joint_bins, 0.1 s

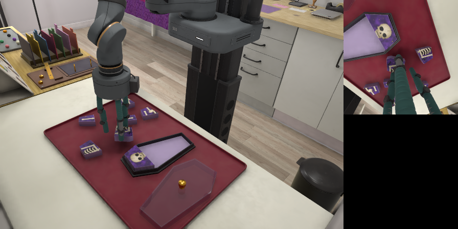R joints 22 -53 53 95 -9 37 -82, 553 147 57, 0 0 -100, 97 23 0, 56. Torso joints 887. Camera 874 706 585, -56 -57 -60, -73 68 4

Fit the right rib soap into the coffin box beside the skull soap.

124 130 124 128 127 134 161 92 128
